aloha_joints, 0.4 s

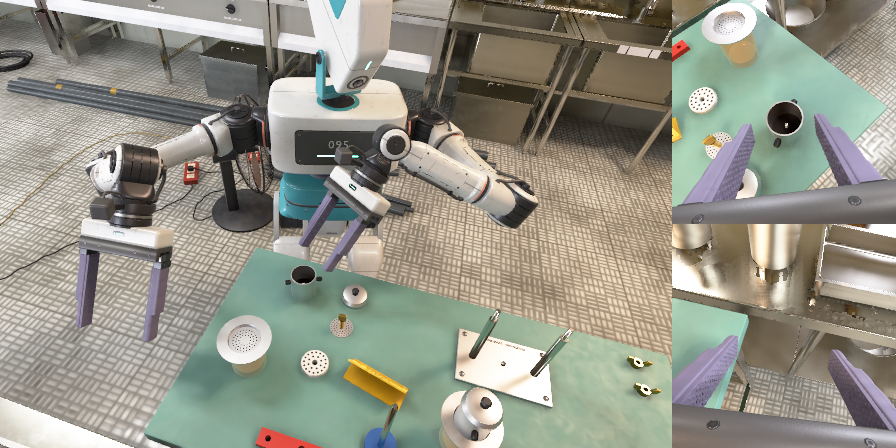R joints 80 57 -48 102 -121 98 45, 585 -379 120, 62 -16 -77, -24 -97 0, 104. L joints 88 24 -61 120 -103 85 38, 416 -53 102, 37 -52 -77, -82 -58 0, 70. Torso joints 193. Base. Camera 951 -73 699, -72 7 -69, 5 100 5
[1.537, 0.416, -1.057, 2.086, -1.793, 1.485, 0.671, 0.54, 1.401, 0.999, -0.840, 1.779, -2.118, 1.714, 0.783, 0.81, 0.193, 0.000, 0.000, 0.000]

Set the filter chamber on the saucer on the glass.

[1.524, 0.411, -1.069, 2.083, -1.812, 1.472, 0.667, 0.54, 1.403, 0.995, -0.842, 1.777, -2.120, 1.718, 0.788, 0.81, 0.193, 0.000, 0.000, 0.000]
